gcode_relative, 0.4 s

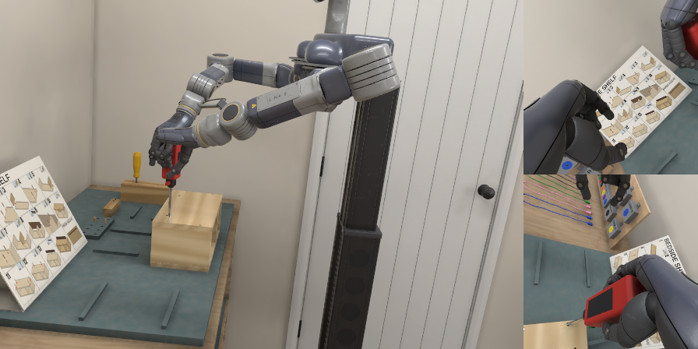R 442 124 339, 1 4 -100, 50 87 4, 36, tips 3 20 123, 22 68 125, 6 74 126, -12 65 122, -28 66 110. L 436 314 372, 40 -12 -91, -86 30 -42, 22, tips 15 -21 124, 15 -73 125, 7 -43 74, -10 -40 66, -21 -39 59. Base. Camera 209 1471 678, -1 -97 -25, -99 -2 10

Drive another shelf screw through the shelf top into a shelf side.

T1 G91 G1 X-0.8 Y-0.4 Z-11.9 A0.0 B0.0 C0.0 S20.3
T2 G91 G1 X-0.4 Y-0.1 Z0.2 A0.0 B0.0 C0.0 S22.4
